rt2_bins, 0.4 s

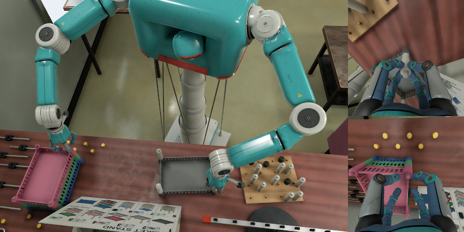R 555 -346 176, 11 -4 -99, 45 89 2, 35, tips 0 -24 123, 24 0 123, 0 24 123, -24 0 123. L 438 282 130, 0 0 -100, 77 64 0, 14, tips 0 13 122, 14 0 121, 0 -14 122, -14 0 121. Base. Camera 788 326 1168, -46 -27 -85, -42 91 -6

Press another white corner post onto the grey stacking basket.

0 128 128 128 128 128 128 185 128 128 128 128 128 128 128 128 128 128 128 128 127 128 115 128 128 128 255 128 128 128 128 128 128 128 128 128 128 128 128 128 128 128
